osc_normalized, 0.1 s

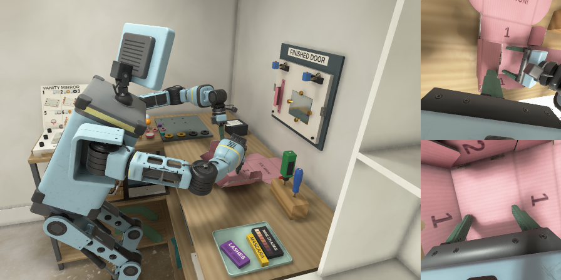R 582 -1 837, -3 36 -93, 100 10 0, 89. L 572 109 973, 10 -26 -96, -4 -97 25, 0. Base. Camera 237 -1100 1549, 20 88 -43, 98 -20 4

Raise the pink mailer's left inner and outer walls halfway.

[0.000, 0.000, 0.000, 0.000, 0.000, 0.000, -0.62, 0.040, 0.018, 0.038, 0.054, -0.023, -0.183, 0.62, 0.000, 0.000, 0.000]
